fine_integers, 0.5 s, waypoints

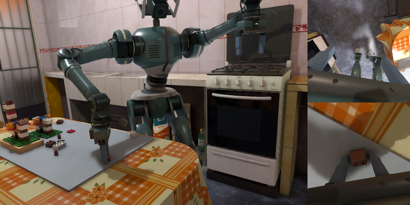R 452 -419 26, 0 0 -100, 96 -28 0, 49. L 515 213 373, 0 0 -100, 0 -100 0, 110. Base. Camera 1267 -522 411, -91 35 -23, 37 93 -6
45164,-41906,2598,-25104,-18864,41,4921,51494,21292,37349,31406,-4,-7,11000,0,0,0

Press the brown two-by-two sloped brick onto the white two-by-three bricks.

45154,-41909,2594,-25177,-18913,22,0,51491,21287,37348,31407,-4,-7,11000,0,0,0
